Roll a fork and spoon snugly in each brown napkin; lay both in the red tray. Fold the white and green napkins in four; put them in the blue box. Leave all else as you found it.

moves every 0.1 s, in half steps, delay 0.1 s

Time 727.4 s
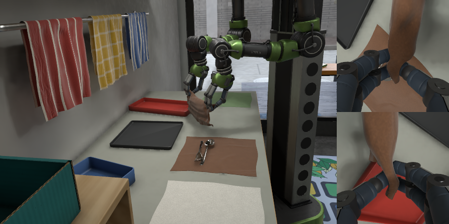C519 R520600594456589491416455469000t500492646i512506647m488505647e596544654 L539600537458590491585543530000t500507647i512492648m488495648e637543543

R466502541509486504500 L493500555510488498500
R468502540509486504500 L495500557510488498500
R468500540509486504500 L494500555512486497500
R468500540509486502500 L493500555512486499500
R468500538509486502500 L493500555512488499500
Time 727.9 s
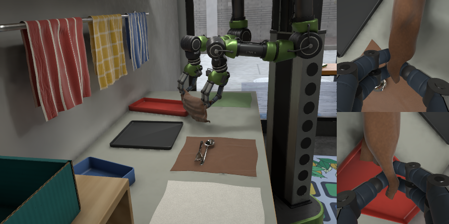C519 R513600603455589492421456458000t500492646i512506647m488505647e596544653 L537599549460592493583539541000t500506647i512492648m488495648e634544541

R466500539509488502500 L493500555512488497500
R466500541509488504500 L493502557512488497500
R466500541509486504500 L493502557512486497500
R468500540509486504500 L494500555510486498500
R468500540509486502500 L494500555510486498500
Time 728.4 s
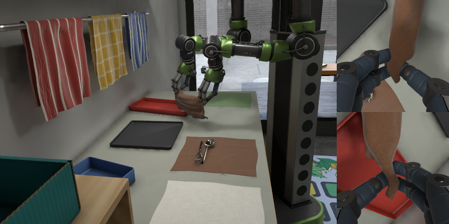C519 R505600611454589493426457448000t500492646i512506647m488505647e595545651 L535600560462593496579534552000t500506647i512492648m488495648e631544541

R468500540511486502500 L493500555510488500500
R468500540511486502500 L494500555512488499500
R468500540509486504500 L493500555512488497500
R468500540509488504500 L494500555512486497500
R468500540509488504500 L493500555512486497500
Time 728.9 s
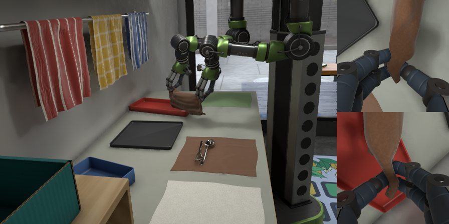C519 R498599619454589493432460438000t500492646i512506647m488505647e593545650 L533599571464593499574529561000t500506647i512492648m488495648e627544541

R468500540511488502500 L494502555512488497500
R471500542508488500500 L494500561512490499500
R474500545508488500500 L495500565514490499500
R476500547508488498500 L498502568514490499500
R479502548510488498500 L498502568515490501500
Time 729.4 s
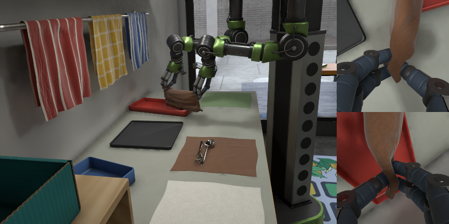C519 R491599628454589495439464430000t500492646i512506647m488505647e591545648 L531599584466594504568522570000t500506647i512492648m488495648e623545541

R479502548510490498500 L498502570515492501500
R480502548508490498500 L496502571515492501500
R479500548508490498500 L496500571516492498500
R479500548508490498500 L496502569516492498500
R479500548507490496500 L496500571516492498500
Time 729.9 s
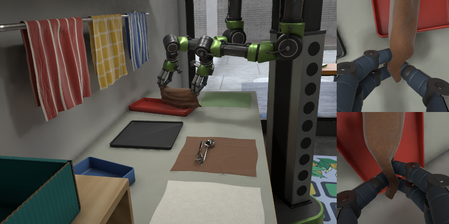C519 R486599638456590496444469423000t500492646i512506647m488505647e589545648 L530599598466593511564515576000t500506647i512492648m488495648e619545543

R480502548509488496500 L496500569515492501500
R480502548509488496500 L498502570515490501500
R480500548510490498500 L498502568515490501500
R479500548508490498500 L498502570516492500500
R479500548508490498500 L498502568516492498500
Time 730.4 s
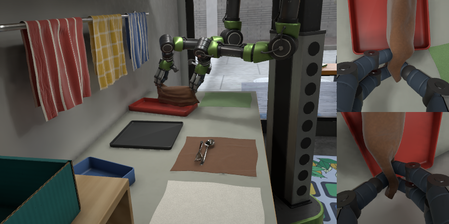C519 R481600648459591498450475417000t500492646i512506647m488505647e585545647 L528600613465592518558506581000t500506647i512492648m488495648e615544545

R479500548508490498500 L498500568514492499500
R480500548507490496500 L496500569514492499500
R478500546507488496500 L498502568515492501500
R480500548509488496500 L496502571516492500500
R480502548510490498500 L498502568515490501500
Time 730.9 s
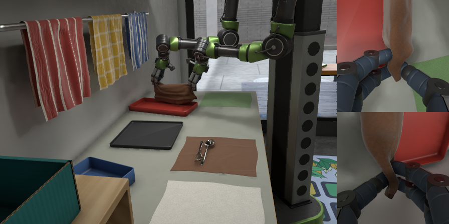C519 R476600658461592499456480413000t500492646i512506647m488505647e580544648 L527600628465590525554497584000t500506647i512492648m488495648e611544549

R481502543508490498500 L497502566514490499500
R487506532506494499500 L501506547510494500500
R496512517506498499500 L504514526
R500516508 L505518511
R505520503504500499500 L505520505
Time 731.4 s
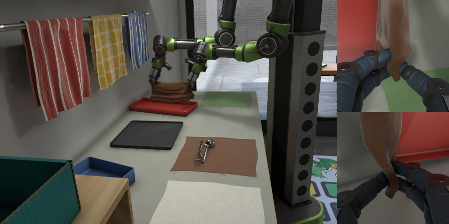C519 R473601666463593501461486409000t500492646i512506647m488505647e576544648 L526601640464588531549490587000t500506647i512492648m488495648e608543553

R505520503504500499500 L506520501
R505520503504502499500 L506520501
R504514501
L504508501
hold
